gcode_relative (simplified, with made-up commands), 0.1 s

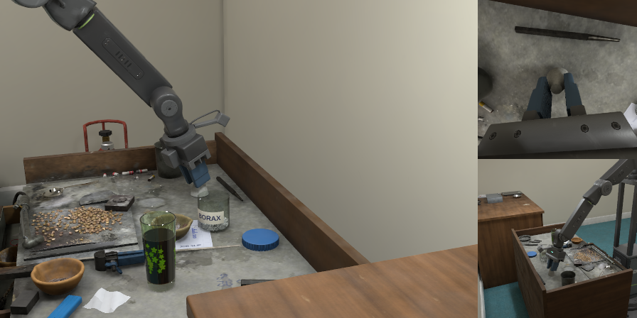R 570 58 492, 35 13 -93, 34 -94 0, 22. Camera 312 -1017 892, 30 90 -31, 95 -31 0

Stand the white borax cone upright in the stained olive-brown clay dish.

G91 G1 X0.0 Y0.0 Z2.0 A0.0 B0.0 C0.0 S19.2
